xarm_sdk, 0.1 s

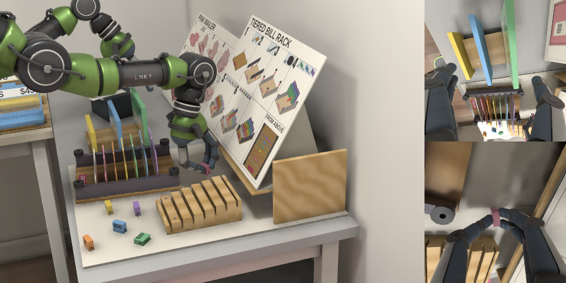R 679 -81 56, 31 12 -95, 88 34 33, 6, tips 0 -10 144, 12 13 146, -12 12 146. L 551 246 165, 0 0 -100, 96 -28 0, 126, tips 0 75 145, 12 -74 146, -12 -74 147. Base. Camera 352 -1324 691, 25 88 -41, 95 -29 -5
right.set_servo_cartesian([679.1, -81.1, 56.2, 160.9, 0.1, 111.0])
right.set_gripper_position(39)
right.move_thumb(0.0, -10.4, 144.2)
right.move_index(11.5, 12.5, 145.9)
right.move_middle(-11.5, 12.4, 145.9)
left.set_servo_cartesian([550.7, 245.6, 164.7, 180.0, -0.2, 73.7])
left.set_gripper_position(850)
left.move_thumb(0.0, 74.8, 145.2)
left.move_index(11.5, -73.5, 146.3)
left.move_middle(-11.5, -74.3, 146.7)
base.move(0.0, 0.0, 0.0)

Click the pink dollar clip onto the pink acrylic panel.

right.set_servo_cartesian([678.0, -80.5, 71.1, 160.6, 0.4, 114.0])
right.set_gripper_position(0)
right.move_thumb(0.0, 16.2, 128.4)
right.move_index(11.5, -10.8, 134.6)
right.move_middle(-11.5, -10.9, 134.6)
left.move_thumb(0.0, 74.7, 145.3)
left.move_index(11.5, -73.6, 146.3)
left.move_middle(-11.5, -74.4, 146.6)
base.move(0.1, -0.1, 0.0)
